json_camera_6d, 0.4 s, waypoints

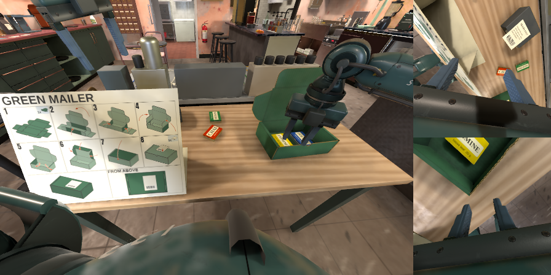R 262 1 407, -2 72 69, 88 33 -33, 40. L -238 -193 327, 8 65 75, 55 -66 51, 82. Base. Head 11 43. Camera 409, 0 -73 -68
{"right": {"position": [0.262, 0.001, 0.407], "rotation": [0.467, -0.606, 0.643, 0.884, 0.334, -0.327], "gripper": 0.040}, "left": {"position": [-0.238, -0.193, 0.327], "rotation": [-0.834, -0.369, 0.410, 0.545, -0.664, 0.512], "gripper": 0.082}, "base": [0.000, 0.000, 0.000], "head": [0.200, 0.750]}

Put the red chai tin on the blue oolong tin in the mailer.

{"right": {"position": [0.262, 0.001, 0.407], "rotation": [0.467, -0.606, 0.644, 0.884, 0.334, -0.327], "gripper": 0.040}, "left": {"position": [-0.238, -0.193, 0.327], "rotation": [-0.834, -0.369, 0.410, 0.545, -0.665, 0.511], "gripper": 0.082}, "base": [-0.007, 0.066, -0.044], "head": [0.199, 0.750]}
